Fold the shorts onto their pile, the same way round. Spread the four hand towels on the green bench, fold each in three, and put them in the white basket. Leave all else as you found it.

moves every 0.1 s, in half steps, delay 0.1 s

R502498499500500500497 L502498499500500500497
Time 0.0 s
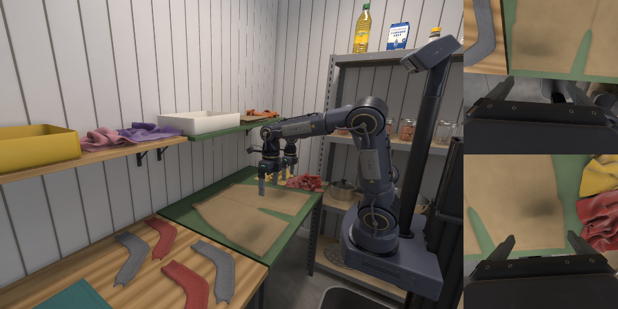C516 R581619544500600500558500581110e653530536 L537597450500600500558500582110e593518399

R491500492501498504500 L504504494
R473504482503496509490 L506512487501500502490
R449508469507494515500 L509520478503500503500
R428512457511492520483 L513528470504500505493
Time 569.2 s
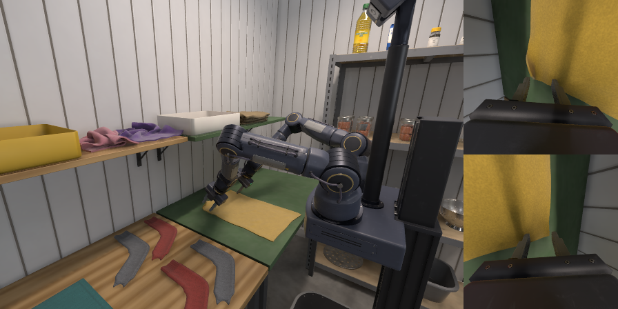C516 R505643551453582533433443547044e588541549 L469643501453582533567557453044e501541424

R502500499 L501500497
hold
hold
R497498503 L497498503
R490498508501500502500 L490498508501500502500
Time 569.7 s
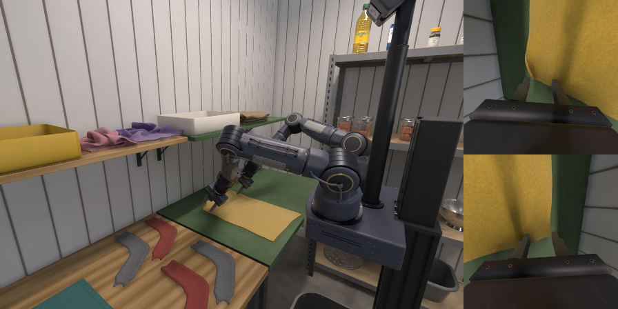C516 R505643551454582533433443547044e587542549 L469643501453582533567557453044e501542424

R483498512 L482498515
R478498516501500504500 L479498518503500503500
R474496517 L475498519503500503500
R474498517503500503500 L474498517e499520509
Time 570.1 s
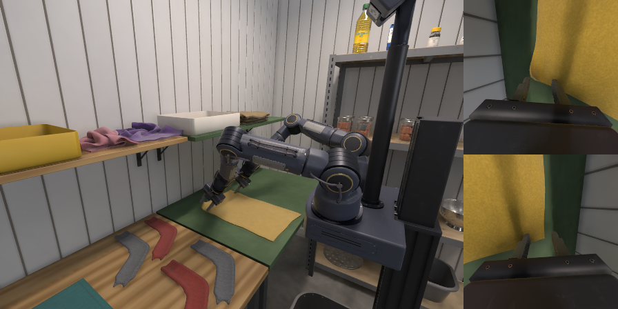C516 R500643554452581534434441547044e586543548 L464643504452581534566559453044e501543426

R475496519 L474496517501500502500e499520511
R477498518 L474498517e502516512
R476498517501500502500 L477498518
R474498517 L475498519
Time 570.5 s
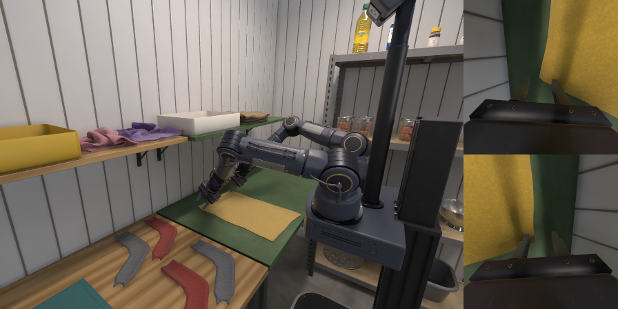C516 R495643558451580535435440546044e584546547 L459643508451580534565560453044e501546428

R475496519 L477498518
R477498518 L477498518
R481498513 L479498513503500501500
R486498509 L486498509
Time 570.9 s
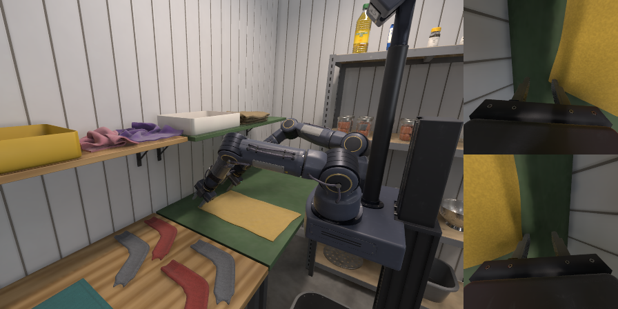C516 R489643562451580535435440546044e582549545 L453643512451580535565560454044e502549431

hold
hold
hold
hold
R514488491501500504497 L513488489501500502497
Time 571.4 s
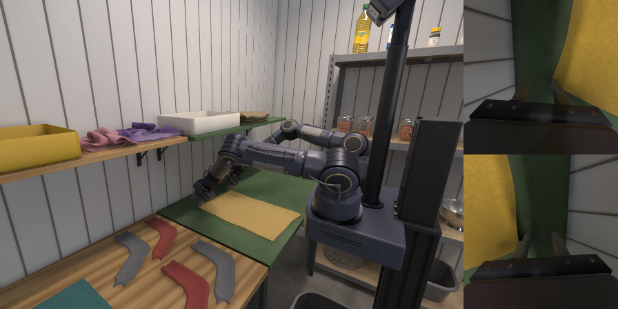C516 R488643563451580535435440546044e581550544 L452643513451580535565560454044e502550432

R529476480 L528478478501500504500
R551470464e523456513 L549472463
R568474452499500496500e530452515 L566472450497500499496
R576478445496500495500e532454514 L574476443496500495500
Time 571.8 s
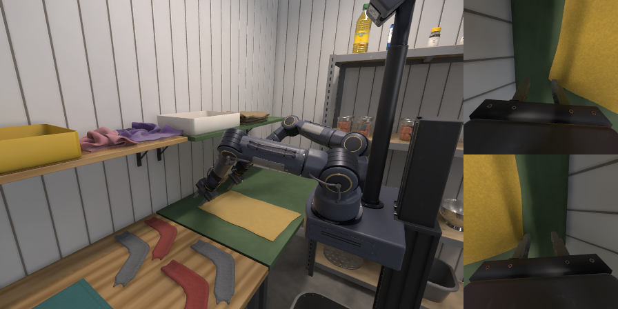C516 R495639558450579535436438546041e586541547 L459639507450579536564562454040e502541426

R577482440495500491500e528458509 L574482445495500491500
R580486437491502486500 L576486445491502486500
R579488440487504481500 L576486443485502482500
R581488439484504478500 L578488442482502479500e509458476
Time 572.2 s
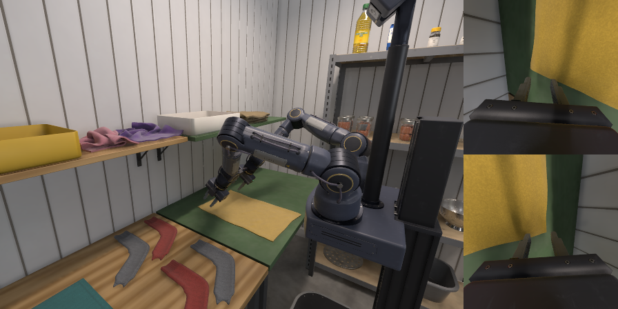C516 R509635547454583532433444548041e590534548 L472636497454583533567556452040e502534421

R582488436482502477500 L578488442482504477500
R582492436482502477500 L577492440483504476500
R582496436483504476500e517480501 L577494440483504476500
R584504436483504474500e514490504 L579502440481502475500
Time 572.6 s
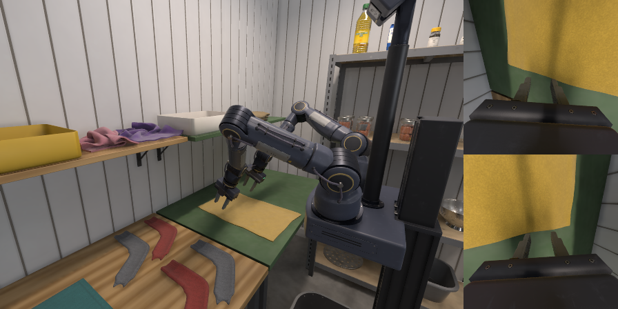C516 R525633535468592523427461555041e595526548 L487633485468592523573539445040e504525415

R584512436481502475500e510498505 L581512441482502477500
R580522437482500477500e504506507 L579522442483502476500
R579528440482500479500e501516508 L577528440483502476500
R571532447482502477500e498526511 L567532448482502477500
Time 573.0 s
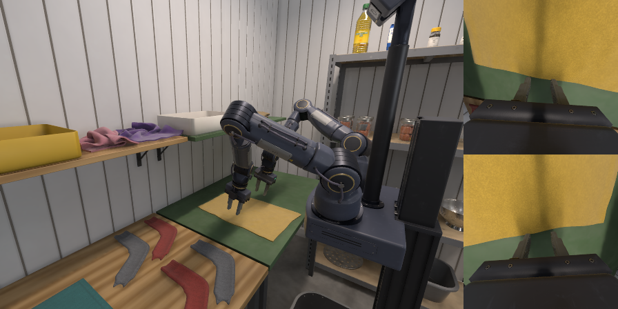C516 R542635522484598512423480560041e597524548 L504636473484598512577520440040e505522411

R559536455481502475500e494538513 L559536457482502477500
R535542473487500481500 L537542473486500484500
R513542489 L513542489
R503526497 L501526497
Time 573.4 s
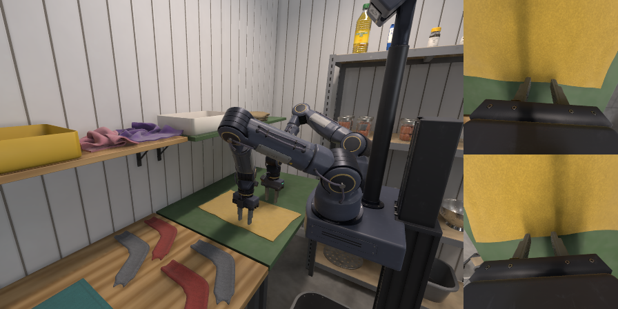C516 R553643513500600501421499562041e596530550 L515643464499600501578501438040e503528411

R502510499
L502498499500500500500
hold
hold
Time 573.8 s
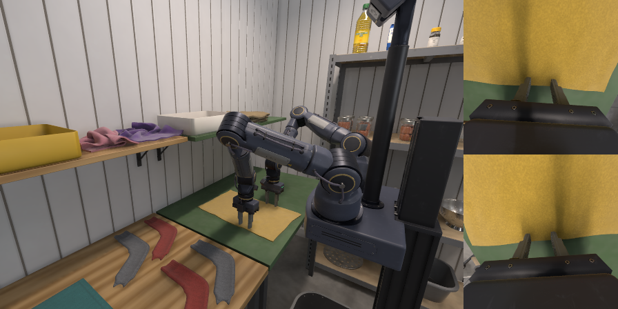C516 R554647513500600500421500562041e594533550 L515647464500600500578500438040e502530413

L500500500
R502500499 L500502500
R502504499 L502504499
R502506499 L502504499
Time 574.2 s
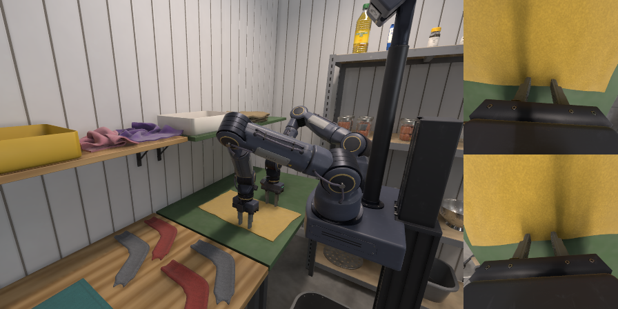C516 R554647513500600500421500562041e594533551 L515647464500600500579500438040e502531413

R500504500 L502504499
R500504500 L502504499
R502504499 L502504499
R502506499500500500497 L502506499
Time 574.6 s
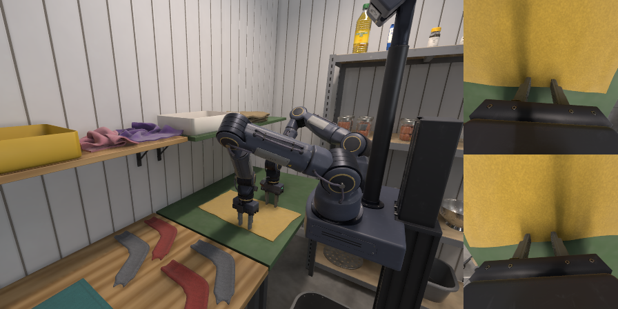C516 R553648513500600500421500562041e594534550 L515648464500600500579500438040e502531413

R502506499 L502506499
hold
R502504499500500500496
hold
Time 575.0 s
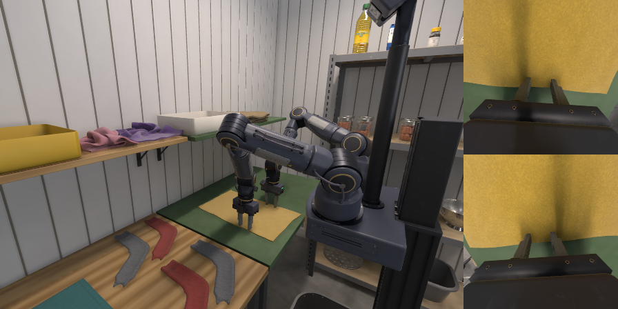C516 R553649513500600500421500562038e593534550 L515649464500600500578500438040e502532414

hold
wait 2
R502504499500500500495 L502504499500500500492
hold
L502502499500500500492
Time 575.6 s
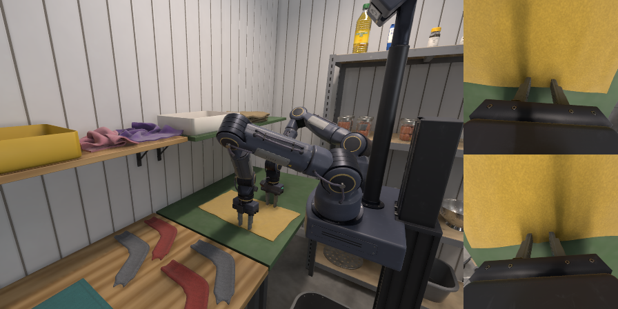C516 R553649513500600500421500562033e593534550 L515649464500600500579500438040e502532414

hold
L502504499
hold
R502504499500500500493 L502504499500500500494
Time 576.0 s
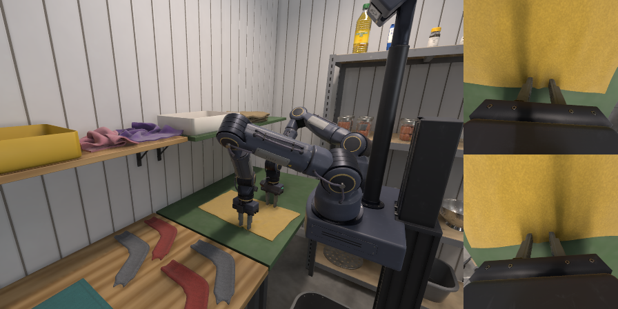C516 R553649513500600500421500562033e594534550 L515649464500600500579500438033e502532414

hold
hold
hold
hold
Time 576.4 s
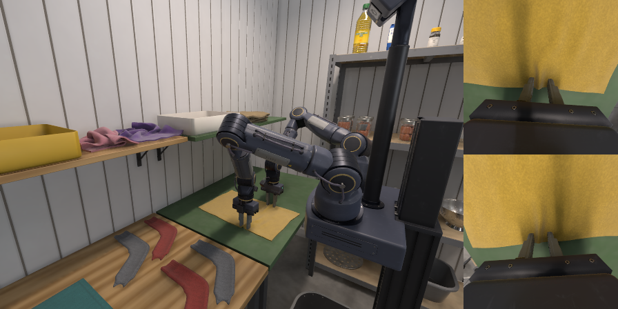C516 R553649513500600500421500562027e593534550 L515649464500600500579500438027e502532414

hold
R502504499500500500494 L502504499500500500494
L500504500
hold
hold
